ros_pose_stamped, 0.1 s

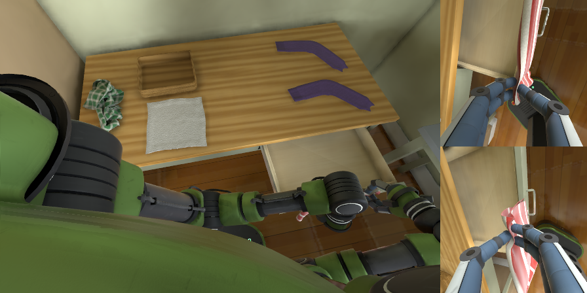R 391 -390 866, 29 16 -94, -81 -48 -33, 0, tips 0 -12 145, 12 4 146, -12 5 146. L 296 -235 865, 33 3 -94, -73 -62 -28, 0, tips 0 14 145, 12 -3 147, -12 -5 146. Base. Head 21 65. Camera 88 19 1544, 39 15 -91, 36 -93 0
right_pose: {position: {x: 0.3913, y: -0.3895, z: 0.8656}, orientation: {x: -0.857, y: 0.486, z: -0.087, w: 0.146}}
right_gripper: {position: 0.0000}
right_thumb: {thumb_x: 0.0000, thumb_y: -0.0118, thumb_z: 0.1445}
right_index: {index_x: 0.0115, index_y: 0.0043, index_z: 0.1461}
right_middle: {middle_x: -0.0115, middle_y: 0.0052, middle_z: 0.1456}
left_pose: {position: {x: 0.2958, y: -0.2347, z: 0.8648}, orientation: {x: -0.889, y: 0.425, z: -0.146, w: 0.088}}
left_gripper: {position: 0.0005}
left_thumb: {thumb_x: 0.0000, thumb_y: 0.0137, thumb_z: 0.1445}
left_index: {index_x: 0.0115, index_y: -0.0032, index_z: 0.1467}
left_middle: {middle_x: -0.0115, middle_y: -0.0045, middle_z: 0.1461}
base: {forward: 0.0000, left: 0.0000, turn_left: 0.000}
head: {pan: 0.365, tilt: 1.137}

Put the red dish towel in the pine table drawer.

right_pose: {position: {x: 0.4233, y: -0.3692, z: 0.8193}, orientation: {x: -0.861, y: 0.484, z: -0.077, w: 0.136}}
right_thumb: {thumb_x: 0.0000, thumb_y: 0.0172, thumb_z: 0.1271}
right_index: {index_x: 0.0115, index_y: -0.0174, index_z: 0.1342}
right_middle: {middle_x: -0.0115, middle_y: -0.0176, middle_z: 0.1334}
left_pose: {position: {x: 0.3280, y: -0.2148, z: 0.8187}, orientation: {x: -0.877, y: 0.454, z: -0.114, w: 0.108}}
left_gripper: {position: 0.0000}
left_thumb: {thumb_x: 0.0000, thumb_y: -0.0150, thumb_z: 0.1277}
left_index: {index_x: 0.0115, index_y: 0.0223, index_z: 0.1320}
left_middle: {middle_x: -0.0115, middle_y: 0.0188, middle_z: 0.1328}
